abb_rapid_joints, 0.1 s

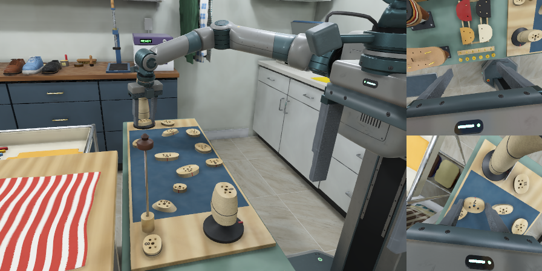R joints 104 55 -120 78 91 -74 92, 678 -537 93, 7 -17 -98, -93 -36 -1, 63. L joints 109 64 -84 120 -71 105 -121, 473 351 298, 0 0 -100, 0 -100 0, 128. Torso joints 671. Base. Camera 741 579 509, -25 -88 -40, -96 26 3
T_ROB_R: MoveAbsJ [103.8,54.6,-119.6,77.8,91.1,-73.5,91.6], vmax, fine, tool0;
T_ROB_R: g_MoveTo 63.3;
T_ROB_L: MoveAbsJ [108.6,63.9,-83.9,119.5,-71.2,105.4,-121.3], vmax, fine, tool0;
T_ROB_L: g_MoveTo 128.0;
Set_torso [670.9];
Set_base [0.0,0.0,0.0];

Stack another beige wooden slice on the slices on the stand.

T_ROB_R: MoveAbsJ [106.8,55.7,-118.1,89.9,89.5,-73.4,77.5], vmax, fine, tool0;
T_ROB_R: g_MoveTo 59.6;
T_ROB_L: MoveAbsJ [108.5,63.8,-83.9,119.4,-71.3,105.4,-121.3], vmax, fine, tool0;
Set_base [-0.1,-0.1,0.0];
